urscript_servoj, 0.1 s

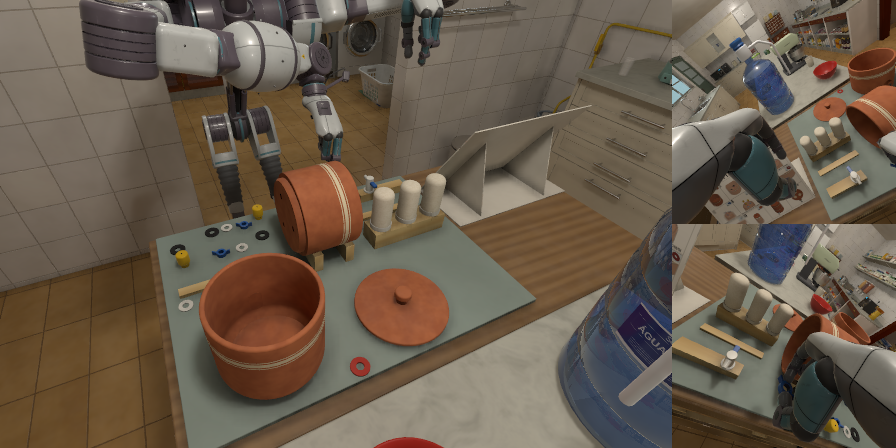R joints 124 15 -105 129 61 -96 123, 509 100 138, -3 -3 -100, 99 -15 -3, 8, tips 24 38 132, 27 75 135, 9 56 78. L joints 150 80 -96 133 85 -85 53, 535 326 398, 0 0 -100, -100 0 0, 21, tips 21 -30 153, 23 -86 155, 8 -55 93. Torso joints 466. Base. Camera 1314 -276 656, -68 35 -64, 44 90 2
servoj([2.1706, 0.2644, -1.8291, 2.2528, 1.0628, -1.6682, 2.1479]) # right
rq_move(238) # right
set_thumb([0.024, 0.038, 0.132]) # right
set_index([0.027, 0.075, 0.135]) # right
set_middle([0.009, 0.056, 0.078]) # right
servoj([2.6258, 1.4002, -1.6692, 2.3226, 1.4861, -1.4857, 0.9208]) # left
rq_move(211) # left
set_thumb([0.021, -0.030, 0.153]) # left
set_index([0.023, -0.086, 0.155]) # left
set_middle([0.008, -0.055, 0.093]) # left
set_torso([0.466])
set_base([0.000, 0.000, 0.0000])

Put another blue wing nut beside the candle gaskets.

servoj([2.2272, 0.4001, -1.7883, 2.3383, 1.1401, -1.6074, 1.9980]) # right
rq_move(255) # right
set_thumb([0.025, 0.043, 0.131]) # right
set_index([0.028, 0.070, 0.132]) # right
servoj([2.6290, 1.3968, -1.6667, 2.3222, 1.4881, -1.4896, 0.9226]) # left
set_thumb([0.021, -0.029, 0.153]) # left
set_index([0.022, -0.087, 0.155]) # left
set_torso([0.465])
